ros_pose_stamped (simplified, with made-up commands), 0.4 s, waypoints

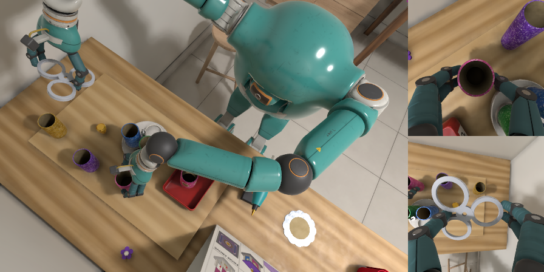R 552 -420 275, 39 -14 -91, 12 -97 20, 89, tips 0 -54 145, 12 52 147, -12 53 146. L 634 -172 68, 39 -29 -88, -59 -81 0, 46, tips 0 32 145, 12 -31 146, -12 -31 146. Base. Camera 671 33 812, -36 -14 -92, -60 79 12
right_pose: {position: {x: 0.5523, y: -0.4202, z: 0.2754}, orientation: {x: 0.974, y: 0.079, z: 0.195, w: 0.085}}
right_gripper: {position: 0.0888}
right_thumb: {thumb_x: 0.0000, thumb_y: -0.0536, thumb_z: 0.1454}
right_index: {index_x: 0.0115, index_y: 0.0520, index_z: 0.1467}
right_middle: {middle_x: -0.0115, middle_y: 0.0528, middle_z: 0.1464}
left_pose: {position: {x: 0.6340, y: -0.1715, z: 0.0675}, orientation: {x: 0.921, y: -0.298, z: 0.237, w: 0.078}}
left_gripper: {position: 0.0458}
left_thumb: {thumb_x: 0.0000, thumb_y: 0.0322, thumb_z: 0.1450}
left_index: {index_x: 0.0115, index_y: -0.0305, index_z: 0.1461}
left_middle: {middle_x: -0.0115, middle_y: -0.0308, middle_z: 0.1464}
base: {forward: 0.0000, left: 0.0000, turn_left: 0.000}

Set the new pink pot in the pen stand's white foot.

right_pose: {position: {x: 0.5522, y: -0.4202, z: 0.2755}, orientation: {x: 0.974, y: 0.079, z: 0.195, w: 0.085}}
right_gripper: {position: 0.0741}
right_thumb: {thumb_x: 0.0000, thumb_y: -0.0469, thumb_z: 0.1458}
right_index: {index_x: 0.0115, index_y: 0.0471, index_z: 0.1468}
right_middle: {middle_x: -0.0115, middle_y: 0.0468, middle_z: 0.1467}
left_pose: {position: {x: 0.6284, y: -0.1723, z: 0.1740}, orientation: {x: 0.921, y: -0.298, z: 0.237, w: 0.078}}
left_gripper: {position: 0.0312}
left_thumb: {thumb_x: 0.0000, thumb_y: 0.0259, thumb_z: 0.1434}
left_index: {index_x: 0.0115, index_y: -0.0259, index_z: 0.1452}
left_middle: {middle_x: -0.0115, middle_y: -0.0252, middle_z: 0.1454}
base: {forward: 0.0001, left: 0.0000, turn_left: 0.000}
